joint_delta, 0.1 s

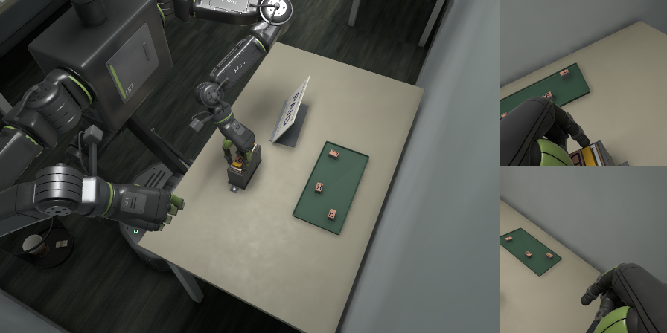R joints 101 86 -73 117 -70 74 -157, 383 -296 375, -11 32 -94, 95 31 0, 32, tips 15 14 124, 15 79 126, 6 44 74, -10 40 66, -22 39 59. L joints 83 24 -110 127 31 -79 123, 382 -7 113, 1 -26 -97, -100 -4 0, 17, tips 16 -24 124, 16 -67 126, 6 -45 62, -10 -43 55, -22 -42 51. Torso joints 438. Base. Camera 715 -511 1079, -26 45 -85, 89 46 -3

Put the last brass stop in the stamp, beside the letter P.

R500501500500500500500501t500500500m500499500r500500500l500500500 L514496512511524484493519t500512500i500485500m500501505r500502504l501502502 B500500500
